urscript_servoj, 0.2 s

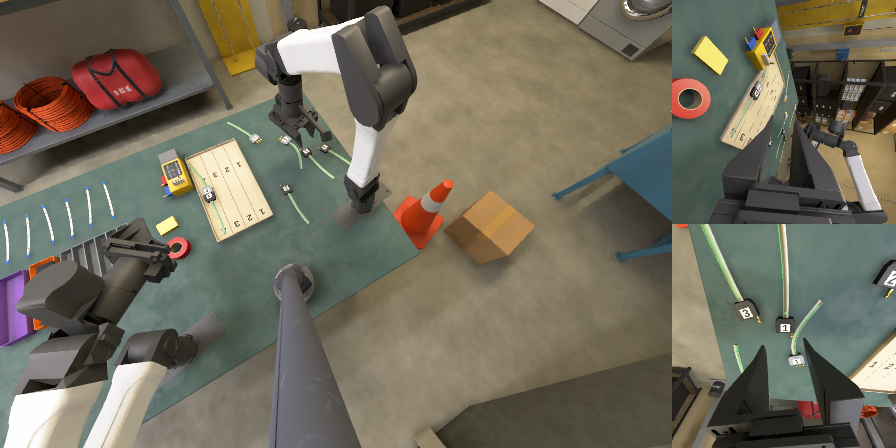R joints 3 -2 117 56 90 -7, 313 -293 69, 15 0 -99, -18 98 -3, 49. L joints 34 -66 160 19 83 -108, 287 169 169, 68 -62 -39, 10 -44 89, 27. Camera -118 -37 619, 27 -24 -93, -66 -75 0
servoj([0.0560, -0.0286, 2.0455, 0.9719, 1.5776, -0.1286]) # right
rq_move(89) # right
servoj([0.6007, -1.1552, 2.8011, 0.3257, 1.4427, -1.8851]) # left
rq_move(162) # left

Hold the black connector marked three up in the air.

servoj([-0.0913, -0.0249, 2.0715, 0.9906, 1.5529, -0.3198]) # right
rq_move(90) # right
rq_move(163) # left
